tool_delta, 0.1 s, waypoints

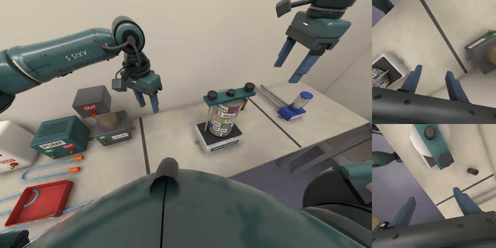R 293 175 352, 0 100 2, 0 -2 100, 80. L -131 293 329, -1 100 -1, -87 0 48, 50. Base. Head -7 50. Camera 551, 0 76 64, 100 0 0

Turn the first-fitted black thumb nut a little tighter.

R498498499500500500500 L500501500 B500499500 E500500
